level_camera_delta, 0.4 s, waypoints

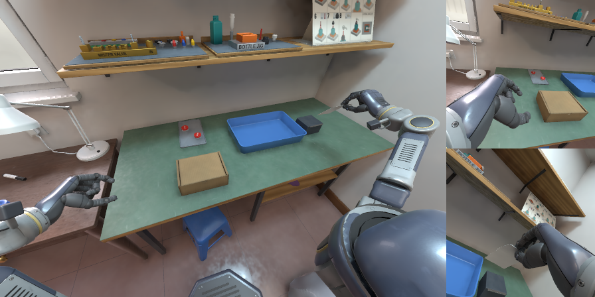R 519 305 587, -14 61 78, -11 -79 60, 0, tips 15 40 124, 23 51 125, 7 52 125, -11 43 56, -22 42 51. L -322 383 230, 59 67 46, 47 18 -86, 26, tips 15 -18 124, 15 -76 125, 6 -43 74, -10 -40 66, -21 -39 60. Base. Head -16 44. Camera 625, 0 69 72, 100 0 0

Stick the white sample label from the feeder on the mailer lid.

R501502502500500500501t501506498i499497498m500497499r500500500l500500500 L501500502500500500501t500501500i500500500m500500500r500500500l500500500 B480517504
